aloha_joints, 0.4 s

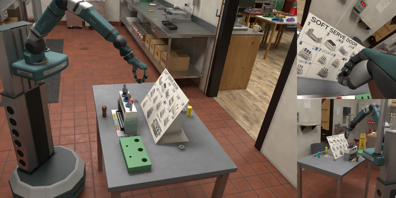R joints -8 32 93 16 1, 692 109 1115, 2 1 -100, 99 14 2, 14, tips 16 31 124, 21 61 125, 4 60 125. Torso joints 748. Base. Camera 1193 -1086 1714, -30 82 -49, 92 38 7
[-0.147, 0.567, 1.631, 0.277, 0.009, 0.15, 0.016, 0.031, 0.124, 0.021, 0.061, 0.125, 0.004, 0.060, 0.125, 0.748, 0.000, 0.000, 0.000]

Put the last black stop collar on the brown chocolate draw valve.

[0.012, 0.537, 1.705, 0.235, 0.000, 0.00, 0.016, 0.040, 0.122, 0.020, 0.053, 0.123, 0.004, 0.057, 0.124, 0.748, 0.000, 0.000, 0.000]
